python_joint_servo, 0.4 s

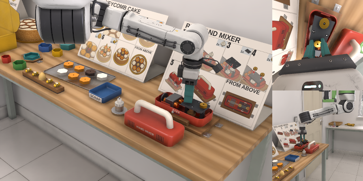R joints -45 77 106 111 108 80 -8, 817 -43 90, 0 0 -100, -89 -46 0, 23. Torso joints 531. Base. Camera -162 -635 722, 67 57 -48, 66 -75 3
arm.servo_j([-0.778, 1.349, 1.847, 1.945, 1.886, 1.399, -0.134])
arm.gripper.move(0.023)
torso.move(0.531)
base.move(0.000, 0.000, 0.000)

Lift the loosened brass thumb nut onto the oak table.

arm.servo_j([-0.796, 1.251, 1.773, 1.938, 1.944, 1.504, -0.985])
arm.gripper.move(0.000)
torso.move(0.532)
